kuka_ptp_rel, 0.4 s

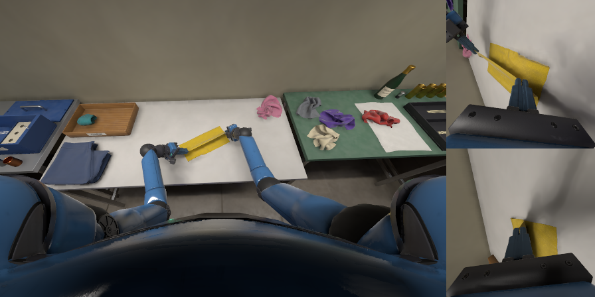R joints -13 21 63 19 -43 -117, 683 -29 67, 61 36 -71, -61 -36 -71, 2. L joints 22 8 82 46 -82 6, 537 231 65, 38 -61 -69, -36 58 -72, 2. Torso joints 752. Base. Head 0 60. Camera 97 0 861, 50 0 -87, 0 -100 0

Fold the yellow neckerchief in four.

R: PTP_REL {A1 0.41, A2 -1.51, A3 -0.02, A4 0.96, A5 1.31, A6 -1.35}
R: GRIP(3.4)
L: PTP_REL {A1 -0.63, A2 -1.35, A3 -0.25, A4 -0.87, A5 1.30, A6 -0.45}
L: GRIP(0.3)
